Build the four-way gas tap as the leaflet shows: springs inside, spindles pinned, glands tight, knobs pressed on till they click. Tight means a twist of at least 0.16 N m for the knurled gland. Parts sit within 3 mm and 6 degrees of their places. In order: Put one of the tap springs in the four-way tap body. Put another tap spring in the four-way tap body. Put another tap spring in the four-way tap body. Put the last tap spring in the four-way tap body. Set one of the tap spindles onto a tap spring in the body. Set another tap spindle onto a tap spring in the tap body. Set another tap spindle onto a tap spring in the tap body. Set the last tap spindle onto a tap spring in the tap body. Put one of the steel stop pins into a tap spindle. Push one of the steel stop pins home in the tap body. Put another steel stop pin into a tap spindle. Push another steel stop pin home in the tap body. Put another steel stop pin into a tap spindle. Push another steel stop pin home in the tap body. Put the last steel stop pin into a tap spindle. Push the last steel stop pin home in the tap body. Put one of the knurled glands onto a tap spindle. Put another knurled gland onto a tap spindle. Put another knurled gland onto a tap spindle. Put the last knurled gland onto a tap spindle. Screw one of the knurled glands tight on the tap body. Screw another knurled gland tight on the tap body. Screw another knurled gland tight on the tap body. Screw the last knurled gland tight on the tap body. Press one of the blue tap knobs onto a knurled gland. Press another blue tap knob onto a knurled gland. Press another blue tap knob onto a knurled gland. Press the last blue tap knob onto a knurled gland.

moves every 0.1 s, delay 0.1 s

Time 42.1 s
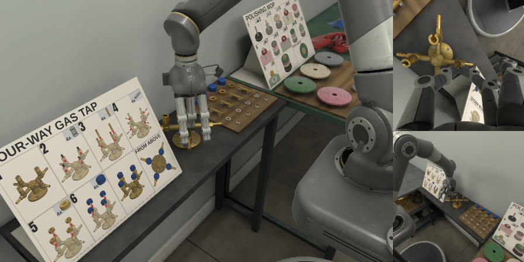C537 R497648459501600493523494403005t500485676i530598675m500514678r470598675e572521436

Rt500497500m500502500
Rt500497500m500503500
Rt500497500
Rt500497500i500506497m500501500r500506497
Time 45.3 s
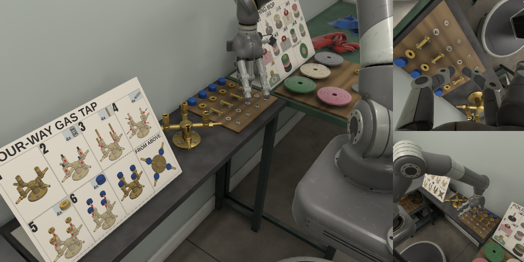C537 R546652518501600493523493403015t500480676i530625657m500518678r470625657e596532455

R514528519e509520520
R508528510
R504524504
R501518501
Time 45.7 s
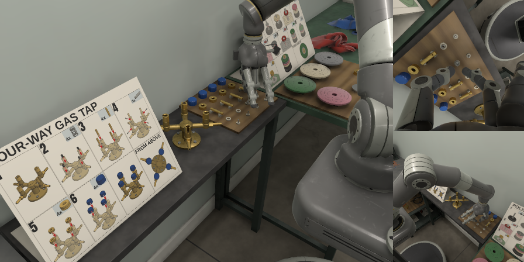C537 R550664524500600493523493403015t500480676i530625657m500518678r470625657e598539463

R500513500
hold
hold
hold
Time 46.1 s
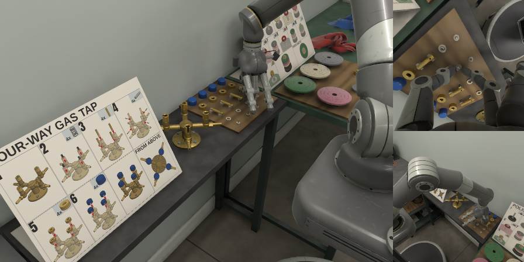C537 R550667524501600493523493403015t500480676i530625657m500518678r470625657e598541464

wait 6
R500501500
R500502500
R500504500
R500505500500499500500
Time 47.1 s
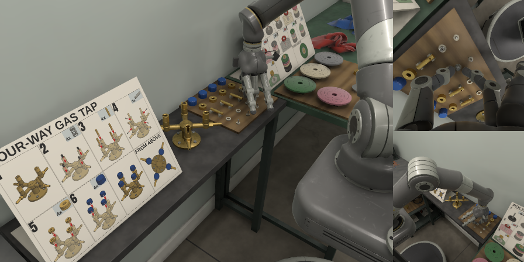C537 R550668524500600493523494403015t500480676i530625657m500518678r470625657e598541464

R500504500
R500503500
R500502499
R500502499
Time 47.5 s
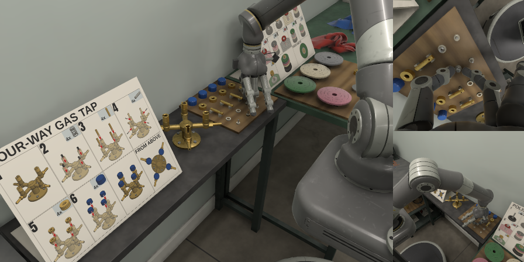C537 R550670524501600493524493403015t500480676i530625657m500518678r470625657e597542465

R500501500
hold
hold
Rt500505500m500495500
hold
